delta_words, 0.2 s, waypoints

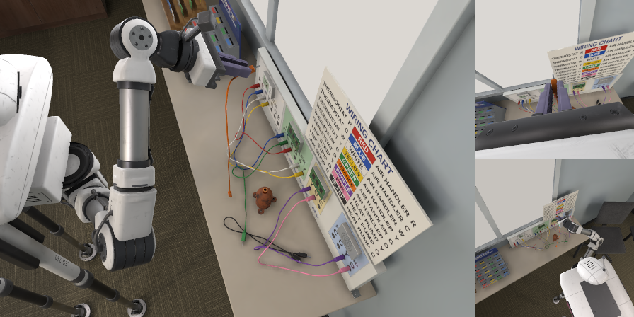R 9 478 511, 81 52 27, 33 -1 -95, 11. Base. Camera 1850, 0 85 53, 100 0 0

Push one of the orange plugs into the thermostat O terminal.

R left 6 down 36 away 13 tipleft 1 close 11 B500500500
